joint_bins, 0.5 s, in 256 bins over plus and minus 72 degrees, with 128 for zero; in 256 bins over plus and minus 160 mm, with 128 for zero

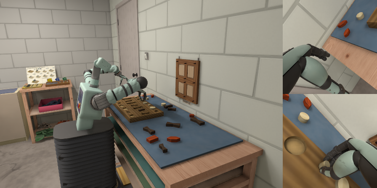R joints 122 33 -88 99 97 -93 126, 538 65 68, 1 3 -100, 100 -1 1, 10, tips 13 27 104, 18 50 105, 3 49 104. L joints 96 116 -74 103 131 -67 13, 498 459 145, -1 -1 -100, -97 25 0, 81, tips 13 10 103, 18 -89 104, 3 -90 105. Torso joints 140. Base. Camera -112 -1420 568, 38 89 -27, 91 -40 -3

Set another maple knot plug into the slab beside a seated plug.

127 128 127 128 126 129 128 0 128 128 128 128 128 128 128 128 128 128 128 128 128 128 128 128 255 128 128 128 128 128 128 128 128 128 128 128 128 128
